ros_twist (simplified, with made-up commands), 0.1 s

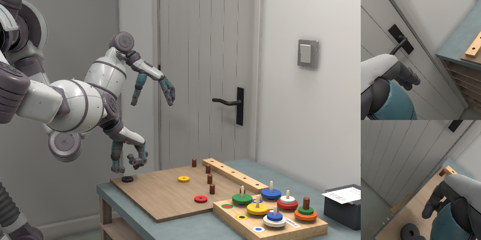R 499 -158 47, 0 -1 -100, 76 65 -1, 20, tips 24 30 134, 25 86 136, 9 54 93. L 561 217 207, 0 0 -100, -100 0 0, 119, tips 21 13 152, 30 -130 154, 6 -130 154. Base. Camera 634 -1710 571, 2 97 -22, 100 -2 0

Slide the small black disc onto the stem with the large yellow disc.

right_twist: {linear: {x: -0.002, y: 0.005, z: -0.007}, angular: {x: 0.03, y: 0.03, z: 0.04}}
right_gripper: {position: 0.020}
right_thumb: {thumb_x: 0.000, thumb_y: 0.000, thumb_z: 0.000}
right_index: {index_x: 0.000, index_y: 0.000, index_z: 0.000}
right_middle: {middle_x: 0.000, middle_y: 0.000, middle_z: 0.000}
left_twist: {linear: {x: 0.000, y: 0.000, z: 0.000}, angular: {x: 0.00, y: 0.00, z: 0.00}}
left_gripper: {position: 0.119}
left_thumb: {thumb_x: 0.000, thumb_y: 0.000, thumb_z: 0.000}
left_index: {index_x: 0.000, index_y: 0.000, index_z: 0.000}
left_middle: {middle_x: 0.000, middle_y: 0.000, middle_z: 0.000}
cmd_vel: {linear: {x: 0.000, y: 0.000}, angular: {z: 0.00}}
